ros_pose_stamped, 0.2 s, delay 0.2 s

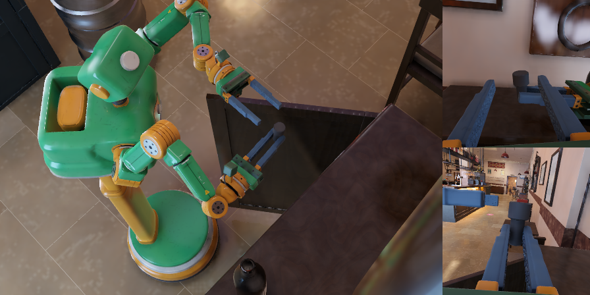R 460 -148 1401, 66 75 5, 75 -67 0, 16. L 439 -99 1439, 68 -73 3, -73 -67 16, 60. Camera 423 -767 2712, -7 41 -91, 100 -1 -8
right_pose: {position: {x: 0.4603, y: -0.1478, z: 1.4008}, orientation: {x: -0.628, y: -0.283, z: -0.662, w: 0.296}}
right_gripper: {position: 0.0163}
left_pose: {position: {x: 0.4386, y: -0.0989, z: 1.4389}, orientation: {x: 0.659, y: -0.226, z: 0.633, w: 0.338}}
left_gripper: {position: 0.0600}

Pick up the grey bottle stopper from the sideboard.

right_pose: {position: {x: 0.4604, y: -0.1484, z: 1.4005}, orientation: {x: -0.628, y: -0.283, z: -0.662, w: 0.296}}
right_gripper: {position: 0.0000}
left_pose: {position: {x: 0.4495, y: -0.1149, z: 1.4363}, orientation: {x: 0.663, y: -0.225, z: 0.628, w: 0.339}}
